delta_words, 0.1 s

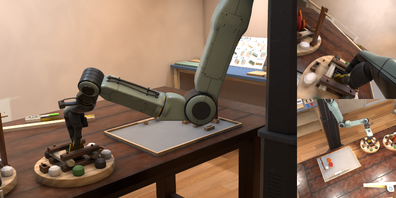R -273 473 1338, -3 100 6, -52 -6 85, 0, tips 19 46 148, 22 67 150, 8 54 76, -14 48 72. Base. Camera 1504, -1 25 97, 100 5 0

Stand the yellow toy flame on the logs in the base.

R down 4 tipaway 0t502517494i503483493m500499500r500500500
